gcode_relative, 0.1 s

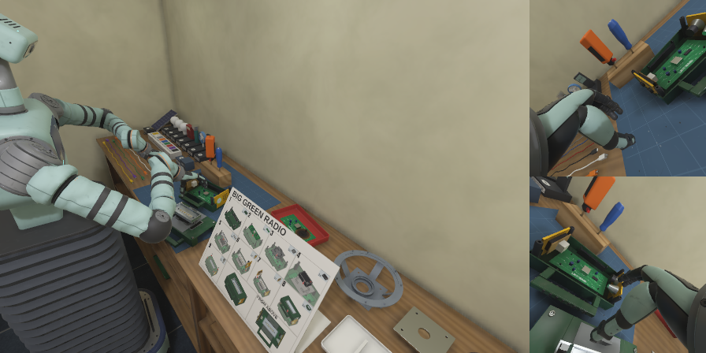R 463 -41 115, 10 3 -99, 99 13 10, 81, tips 13 -10 103, 18 89 104, 3 90 105. L 392 188 122, 0 0 -100, -94 -34 0, 38, tips 12 -14 105, 18 -65 106, 3 -64 105. Base. Camera 198 -950 738, 48 71 -51, 84 -54 4

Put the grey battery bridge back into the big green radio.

T1 G91 G1 X-11.4 Y-11.2 Z-0.7
T2 G91 G1 X0.1 Y-0.3 Z0.0 A0.0 B0.0 C0.0 S38.3
